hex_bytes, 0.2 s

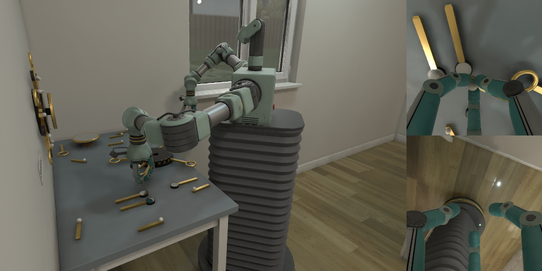R -80 481 1625, 0 100 0, 94 0 33, 48, tips 0 -32 146, 28 16 146, -27 16 146. L -237 500 863, 0 100 -1, -79 0 61, 8, tips 0 9 146, 11 -7 146, -12 -7 146. Base. Camera 1404, 0 35 94, 100 -1 0

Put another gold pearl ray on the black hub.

804803802800800800AA78008008008008008008008008005388AB816808808556FFF800800800800800800800800800800800800
